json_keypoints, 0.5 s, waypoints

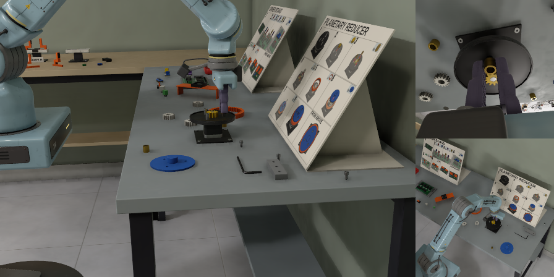R 599 -114 73, 0 0 -100, 3 -100 0, 13. Camera 469 -1267 349, 8 95 -29, 100 -9 -2
{"arm": {"points": [599.0, -113.6, 193.3, 599.0, -97.8, 73.2, 599.9, -130.4, 73.3]}}

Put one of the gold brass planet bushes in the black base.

{"arm": {"points": [598.7, -113.5, 185.7, 599.0, -104.0, 65.6, 599.6, -124.0, 65.7]}}
